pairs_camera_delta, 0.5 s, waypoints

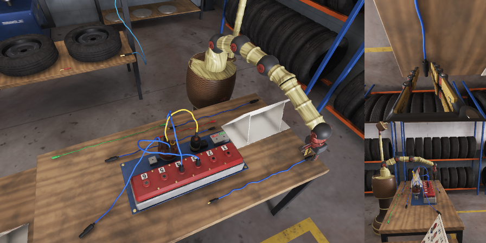R 729 192 1190, 30 53 79, -37 -70 61, 35. Base. Camera 1059, 1 -66 -75

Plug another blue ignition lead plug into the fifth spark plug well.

position x=-7 y=+13 z=+12 rotation rx=+0.4 ry=-0.5 rz=-0.9
